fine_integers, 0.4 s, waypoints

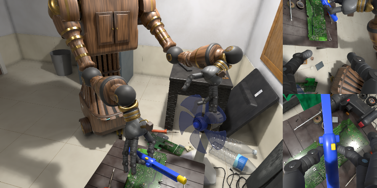R 746 -154 157, 58 5 -81, 20 -98 8, 18, tips 0 -18 144, 23 78 145, 0 18 146, -23 77 145. L 663 122 294, -4 -77 -63, -69 -43 58, 69, tips 0 44 145, 23 -103 129, 0 -43 147, -23 -103 129. Camera 1121 -414 685, -73 45 -51, 51 86 3
74636,-15397,15655,29574,3360,9520,1823,0,-1816,14405,2303,7795,14528,0,1777,14593,-2303,7746,14528,66273,12220,29424,21037,-8737,3574,6926,0,4421,14503,2303,-10266,12899,0,-4275,14673,-2303,-10266,12899

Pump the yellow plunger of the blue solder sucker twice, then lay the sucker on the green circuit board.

74188,-15489,14367,30131,-994,7812,389,0,1049,12925,2303,7787,14534,0,-2548,11890,-2303,7736,14535,66238,12252,29421,21021,-8724,3616,7022,0,4482,14498,2303,-10198,12916,0,-4410,14666,-2303,-10198,12916
